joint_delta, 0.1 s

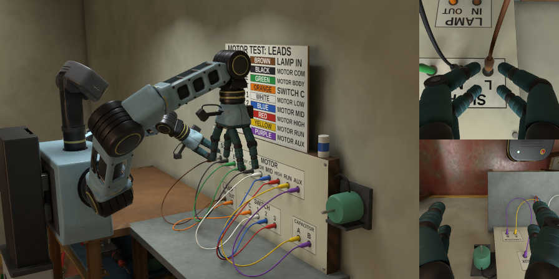R joints 18 135 4 93 -43 108 95, 320 -419 383, 0 0 -100, 0 100 0, 112, tips 19 -66 131, 19 66 131, -19 66 131, -19 -66 131. L joints 88 57 -73 115 52 -76 -32, 596 214 237, 78 0 -62, 0 100 0, 22, tips 18 19 131, 19 -19 131, -19 -18 131, -19 19 131. Torso joints 625. Base. Camera -304 -1501 691, 45 87 -20, 88 -47 -3

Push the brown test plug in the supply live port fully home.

Ri500500500m500500500r500500500 L468536490565397542562501t500499500i500500500m500500500r500500500 B500500500
